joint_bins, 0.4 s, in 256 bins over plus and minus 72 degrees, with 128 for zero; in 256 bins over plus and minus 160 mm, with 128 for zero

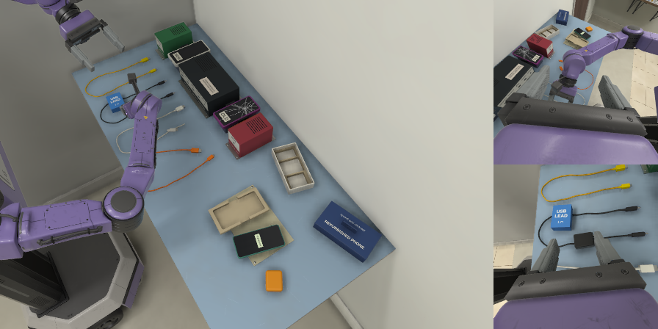R joints 74 21 97 82 92 58 -61, 528 106 69, -3 75 -66, 100 4 0, 67. L joints 164 31 19 111 46 -49 102, 500 75 320, 22 -84 -50, -97 -26 1, 94. Torso joints 680. Base. Camera 374 -792 1023, 30 43 -85, 82 -57 0

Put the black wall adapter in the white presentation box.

125 119 127 115 129 126 123 182 128 128 128 128 128 128 128 255 128 128 128 128
